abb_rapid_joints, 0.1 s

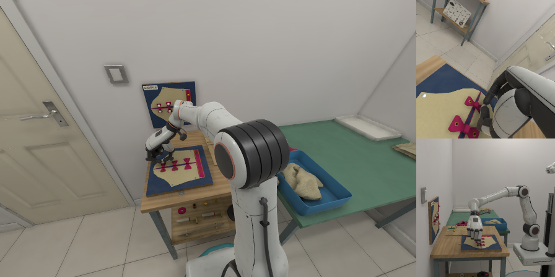R joints -12 14 94 17 79 -114, 558 244 38, 0 0 -100, 2 100 0, 0, tips 24 52 155, 26 79 157, 10 64 88, -15 61 80, -31 59 72. Torso joints 271. Base. Head -14 37. Camera 26 136 553, 78 -19 -60, -24 -97 0
MoveAbsJ [-11.9,14.3,94.4,16.9,79.4,-114.0], vmax, fine, tool0;
g_MoveTo 0.0;
Set_thumb [24.3,51.5,154.8];
Set_index [25.9,79.3,156.9];
Set_middle [9.5,64.5,88.4];
Set_ring [-14.5,61.2,79.7];
Set_little [-31.1,59.2,72.4];
Set_torso [271.2];
Set_base [0.0,0.0,0.0];
Set_head [-13.6,36.6];

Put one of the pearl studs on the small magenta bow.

MoveAbsJ [-12.0,14.3,94.7,17.1,79.1,-114.1], vmax, fine, tool0;
Set_thumb [25.2,58.0,152.0];
Set_index [26.9,74.1,154.0];
Set_middle [9.5,64.0,88.8];
Set_ring [-14.9,61.6,79.2];
Set_little [-30.4,59.1,72.4];
Set_base [0.0,0.1,0.0];
